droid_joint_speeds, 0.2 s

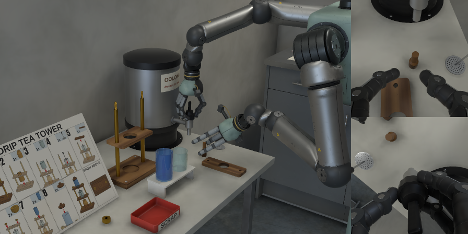R joints 95 -4 -112 64 -72 14 109, 582 43 912, 1 0 -100, 64 77 1, 36, tips 0 -23 144, 23 19 145, 0 30 147, -23 17 145. L joints -21 7 -33 127 34 -53 71, 456 82 847, 73 -15 -66, -21 -98 -1, 27, tips 0 23 145, 23 -103 129, 0 -21 147, -23 -96 135. Torso joints 762. Base. Camera -279 1543 1594, 49 -79 -37, -85 -53 1

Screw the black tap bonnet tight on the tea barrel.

[-0.02, 0.03, 0.04, 0.05, 0.01, -0.06, 2.09, 0.83, 0.000, 0.000, 0.000, 0.000, 0.000, 0.000, 0.000, 0.000, 0.000, 0.000, 0.000, 0.000, 0.00, 0.00, 0.00, -0.01, 0.00, 0.00, 0.00, 0.79, 0.000, 0.000, 0.000, 0.000, 0.000, 0.000, 0.000, 0.000, 0.000, 0.000, 0.000, 0.000, 0.000, 0.000, 0.000, 0.00]
